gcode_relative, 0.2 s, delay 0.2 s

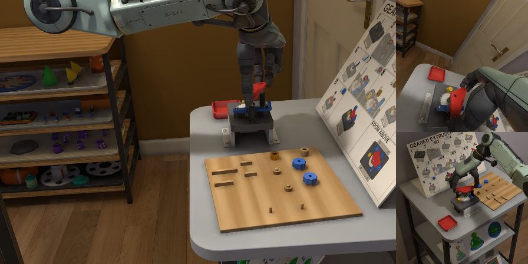R 544 -93 126, 0 0 -100, 65 76 0, 88, tips 19 4 149, 31 112 150, 8 110 150, -13 50 68. Camera 193 -927 483, 22 86 -45, 96 -28 -7

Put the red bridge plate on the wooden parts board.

G91 G1 X-25.1 Y-26.9 Z2.2 A-0.1 B-0.1 C2.7 S73.4
